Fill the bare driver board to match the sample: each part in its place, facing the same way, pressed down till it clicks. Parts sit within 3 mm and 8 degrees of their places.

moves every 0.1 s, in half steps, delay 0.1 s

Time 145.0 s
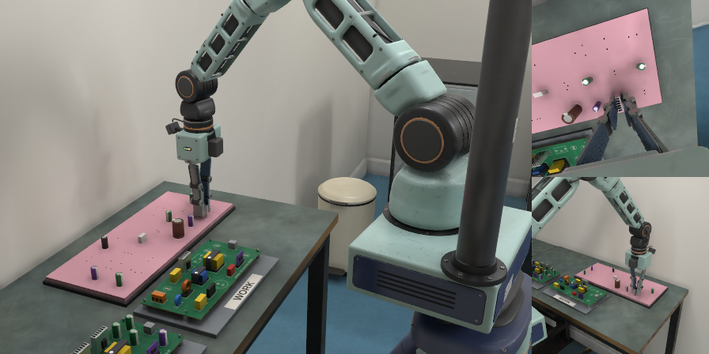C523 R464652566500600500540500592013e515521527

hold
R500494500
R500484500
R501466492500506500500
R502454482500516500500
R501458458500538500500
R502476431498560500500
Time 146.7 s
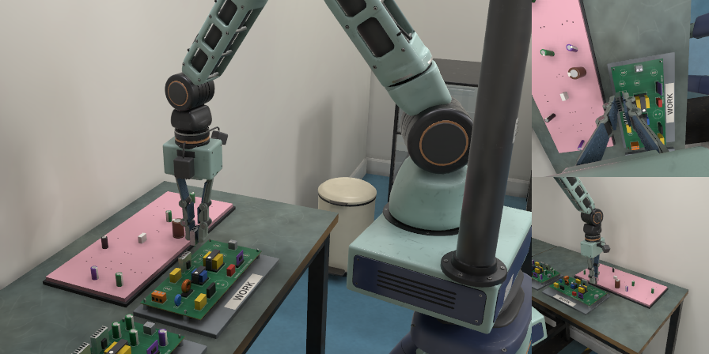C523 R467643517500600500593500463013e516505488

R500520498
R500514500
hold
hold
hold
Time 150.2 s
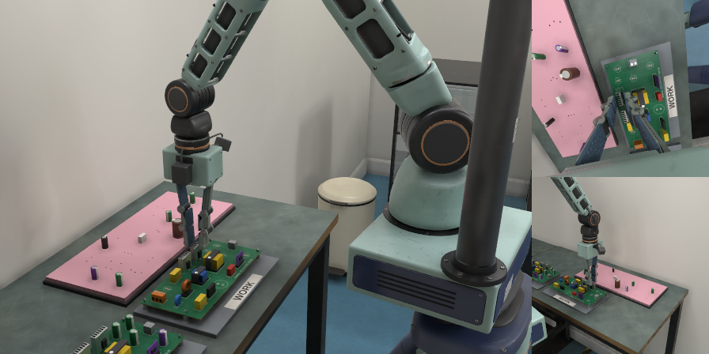C523 R466642516500600500591500460020e516505487

R454494485
R425498476500500500506
R402500469
R391500464
R385502462
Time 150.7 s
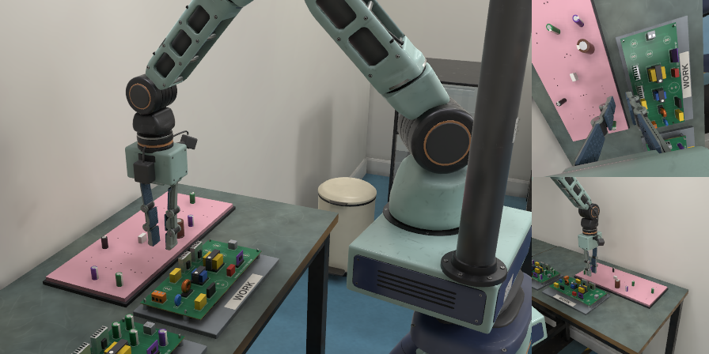C523 R445641509500600501591500460026e506513483

R385506464
R400514469
R419520475
R448518484
R475512493
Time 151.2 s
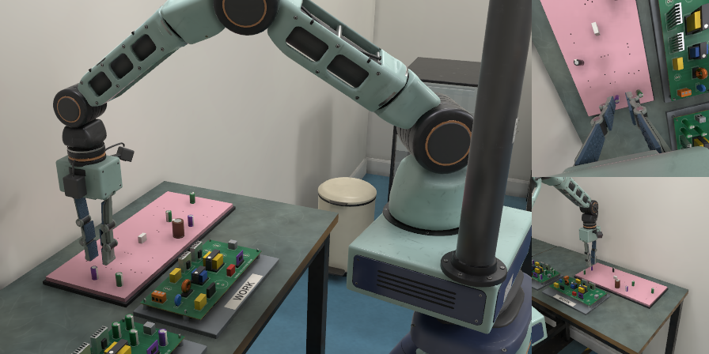C523 R422645502501600501591499460026e494527480

R492504499
hold
hold
hold
R500510502
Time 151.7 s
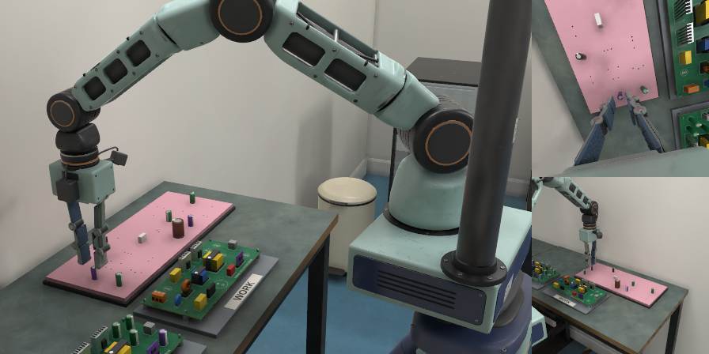C523 R420646501500600500591500460026e492529480

R500520502
R500528500
R500528500
R500520500
R500512500
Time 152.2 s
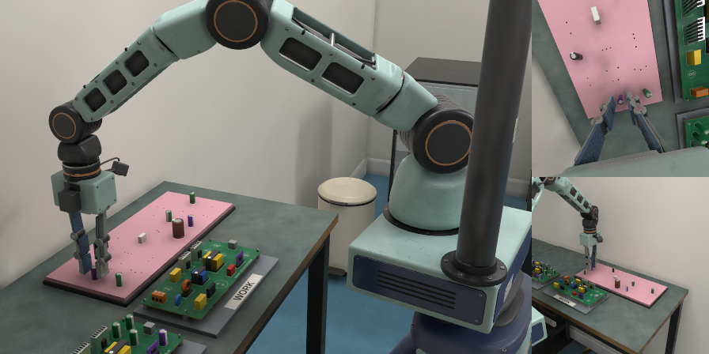C523 R420651502500600501591500460026e491532480

hold
hold
R500500500498500500474
hold
hold
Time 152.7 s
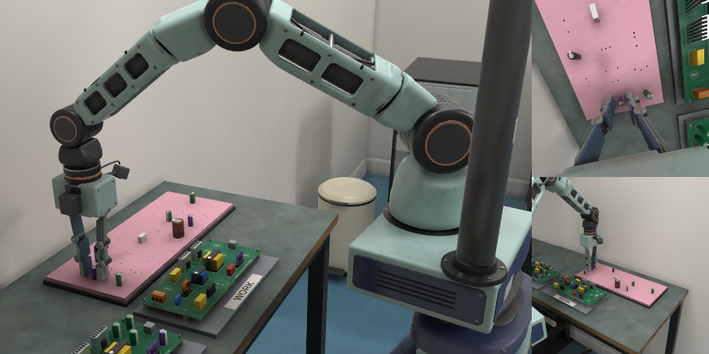C523 R420652502500600500591500460017e490532481

hold
hold
R500500500
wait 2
R500494500
R502484500
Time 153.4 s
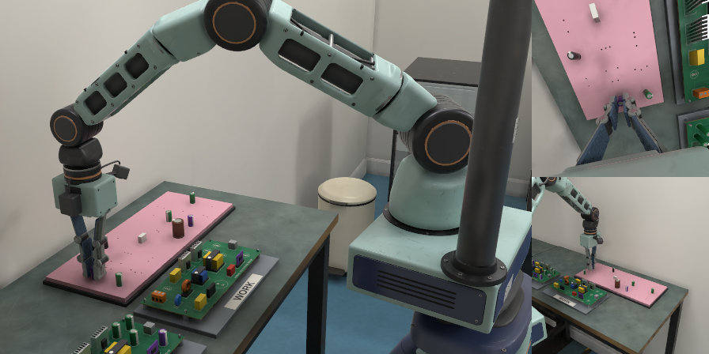C523 R420652502500600500591500460012e490532481

R506470497
R515458494
R541462485
R570476476
R593490470
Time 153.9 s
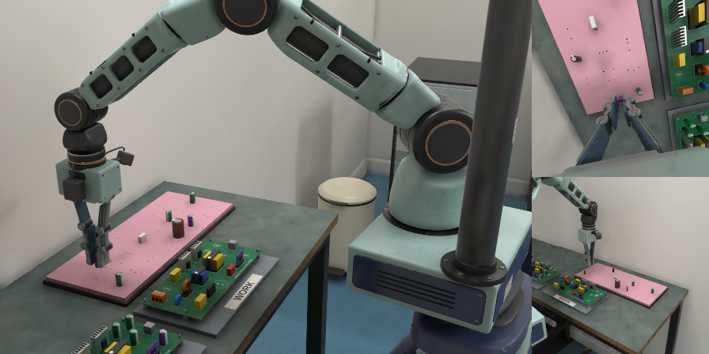C523 R427644499499600500591501460012e498522479

R607498464
R605502466
R591504470
R564512479
R535520488
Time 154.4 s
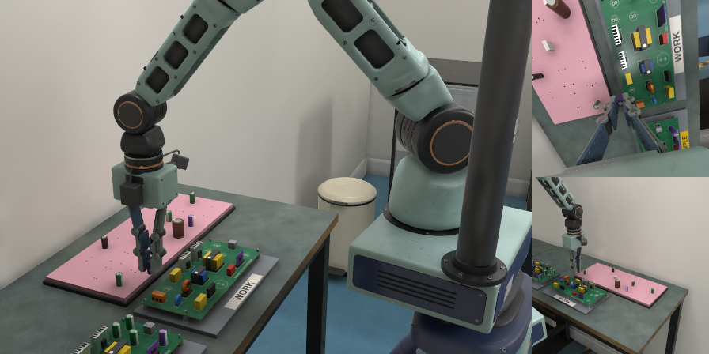C523 R451644491499600500591501460012e511509475

R515520494
R504512498
R500504500
hold
hold
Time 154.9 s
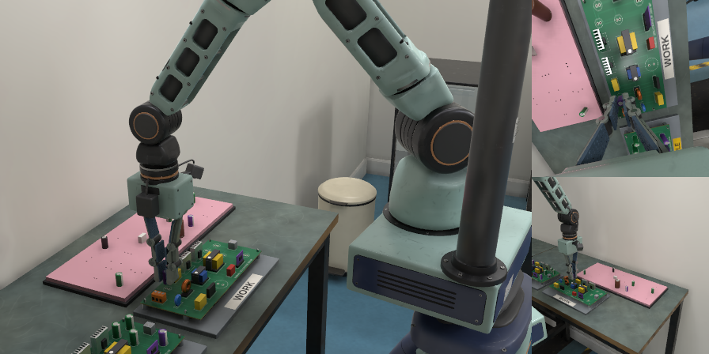C523 R456647490500600500591500460012e511509475

R500500500
R500504500
R500506502
R500506502
R500506500
R500508500
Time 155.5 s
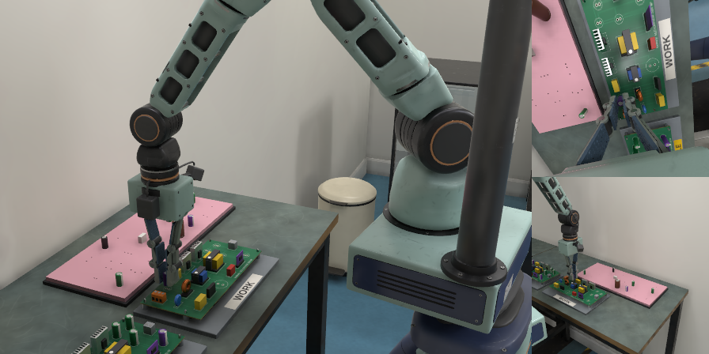C523 R456648490500600500592500460012e510510475

R500508500
R500508500
R500508500
R500506500
R500508500
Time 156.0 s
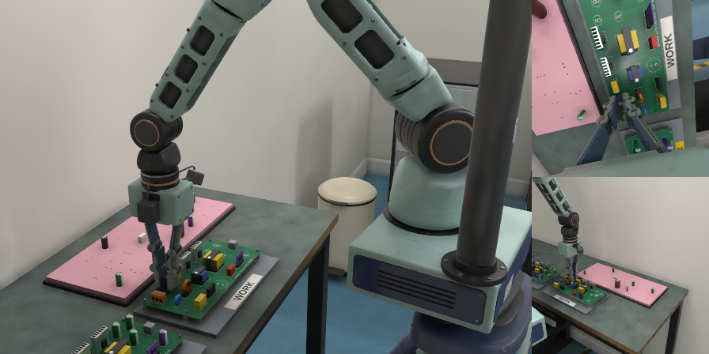C523 R456650490500600500591500460011e509511475

R500510500
R500500500
hold
hold
hold
hold
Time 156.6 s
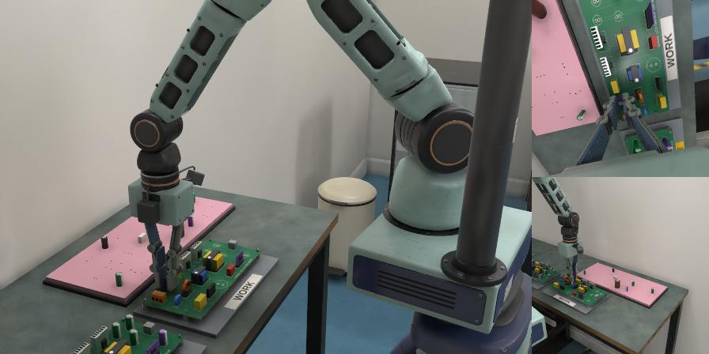C523 R456650490500600500591500460012e509511475

hold
R500500500500500500514
R500500500500500500507
hold
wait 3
R500494500
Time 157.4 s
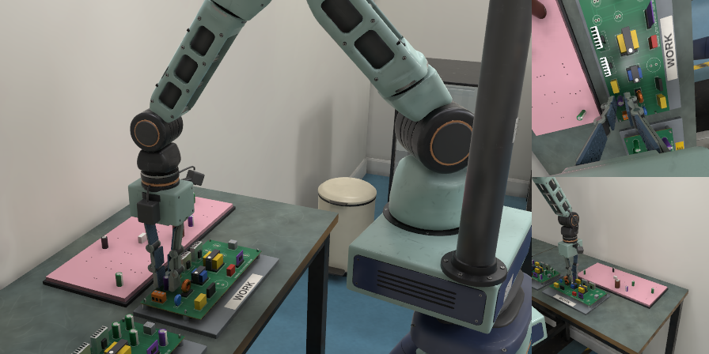C523 R456650490500600500591500460019e509511475

R500484500
R502470500
R500460500
R490466503
R477482507
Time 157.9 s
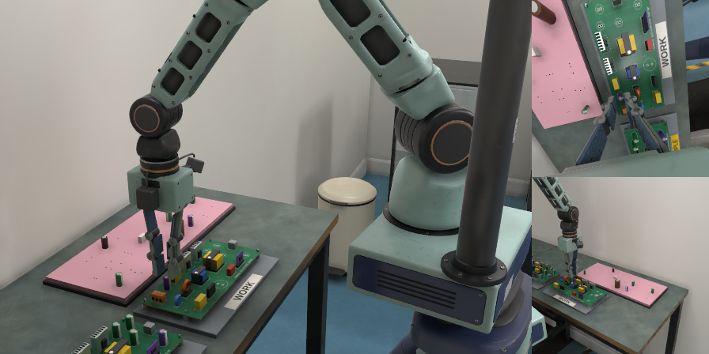C523 R456643490500600500591500460019e513507475

R449494514
R426502520500500500507
R416512521
R420520521
R445518514
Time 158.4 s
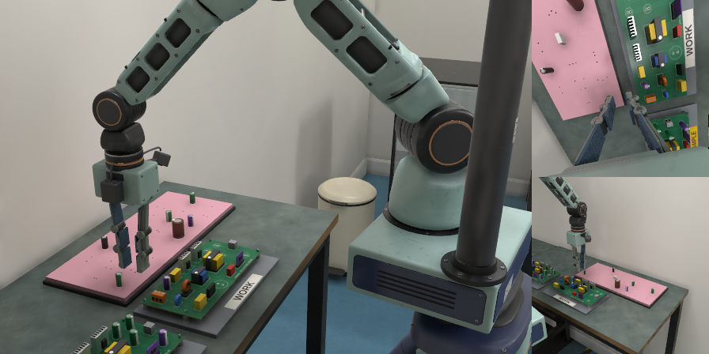C523 R439643494500600500591500460026e505514476

R471512507
hold
R498500500
R500500500
hold
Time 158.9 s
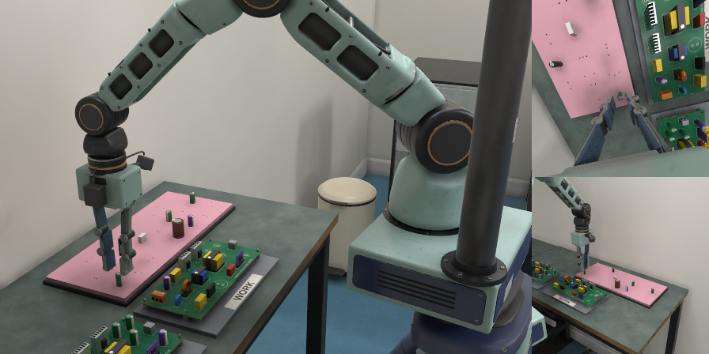C523 R433646496500600500591500460026e499520477

R500502500
R500510500
R500518500
R500526502
R500526502
R500520500
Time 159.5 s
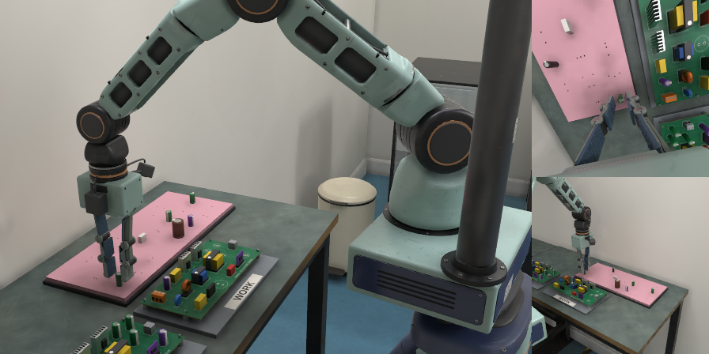C523 R433650496500600500592500460026e498522477

R498512500
hold
hold
R500500500500500500474
hold
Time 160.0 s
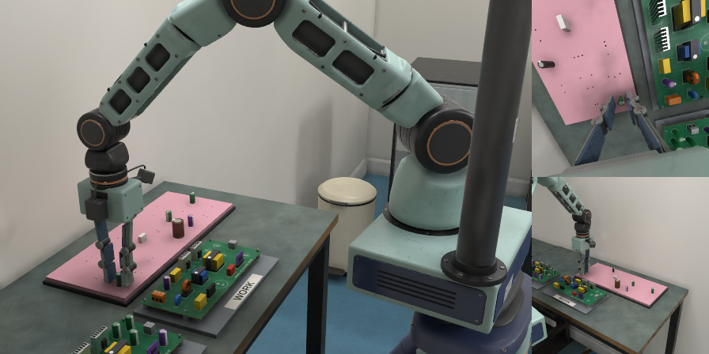C523 R433652496500600500592500460026e497524477

hold
hold
hold
hold
hold
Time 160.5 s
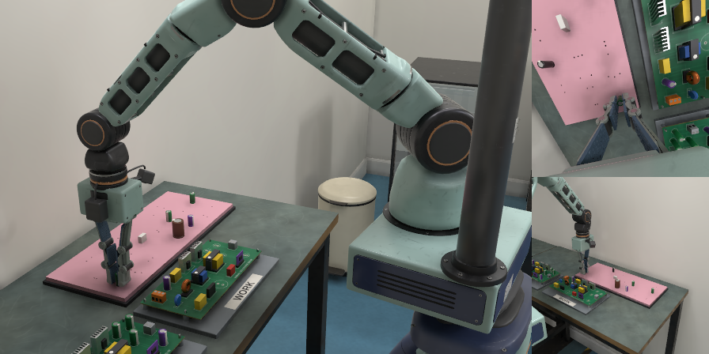C523 R433652496500600500592500460012e497524477

hold
R500492500
R502482500
R511464505
R521450512
R549448525
R579460538
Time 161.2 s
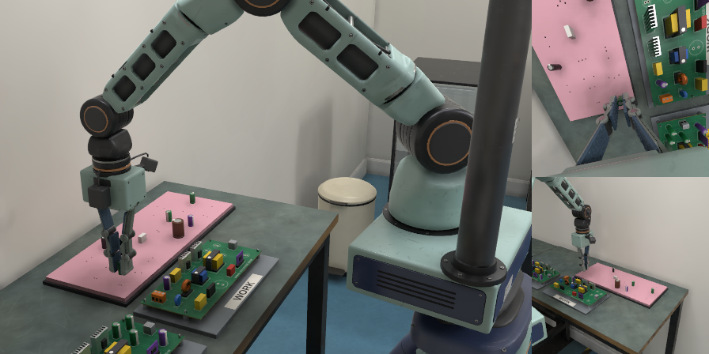C523 R436644498499600500592501460012e504516478

R600478551
R613492558
R617500560
R613502556
R596508546
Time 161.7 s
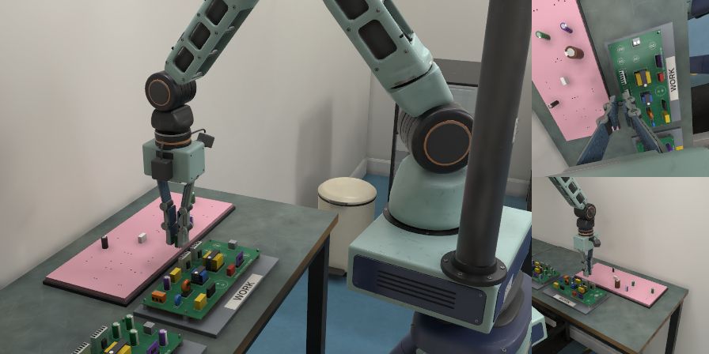C523 R462639511499600499591501460012e517504485

R572514536
R543526521
R517534510502500498500
R502530504
R500518500
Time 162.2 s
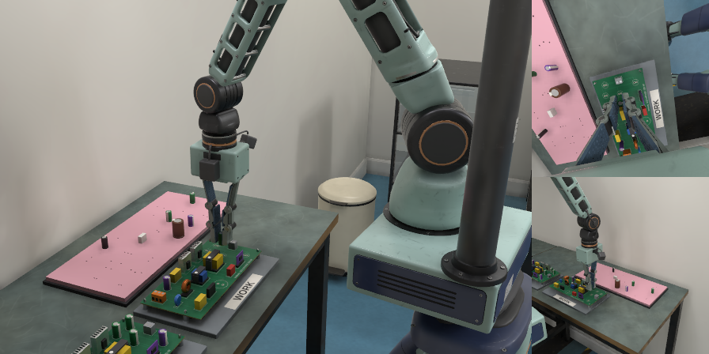C523 R479645519500600500592500460012e520503490

hold
R500502500
hold
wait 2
R500502500
R500506500
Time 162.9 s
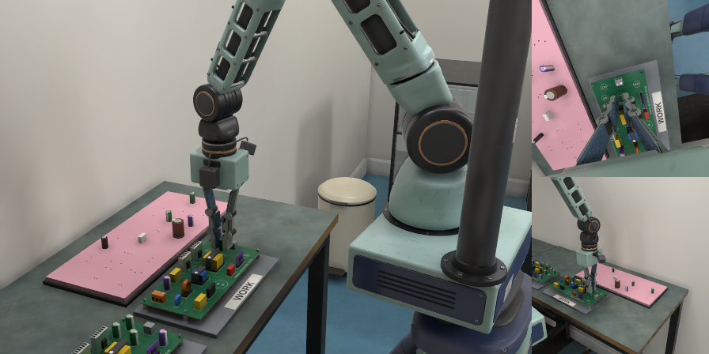C523 R479647519500600500592500460012e519504491

R500508500
R500508500
R500506500
R500506500
R500508500
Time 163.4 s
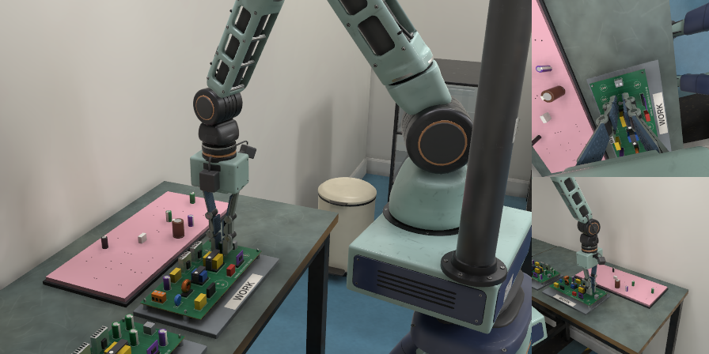C523 R479649519500600500591500460012e518504491

R500508500
R500506500
R500506500
R500508500
R500500500
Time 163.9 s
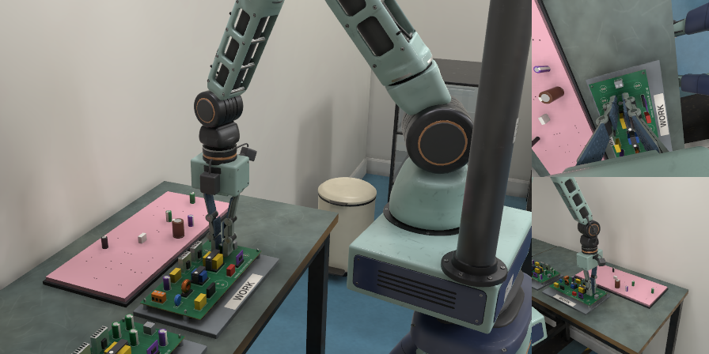C523 R479650519500600500591500460012e517505492

hold
hold
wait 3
R500500500500500500514
R500500500500500500507
hold
